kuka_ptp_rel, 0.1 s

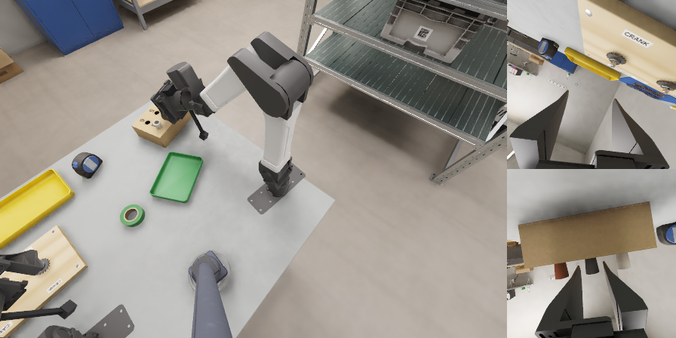R joints 11 1 138 -23 78 -7, 477 -190 928, 82 37 -43, -42 91 -3, 39. L joints -11 -77 163 27 77 11, 271 296 956, 92 -4 -39, -7 96 -26, 75. Camera -111 -45 1479, 37 -34 -87, -67 -74 0

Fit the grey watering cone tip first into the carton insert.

R: PTP_REL {A1 0.00, A2 -0.42, A3 0.00, A4 0.97, A5 0.00, A6 0.00}
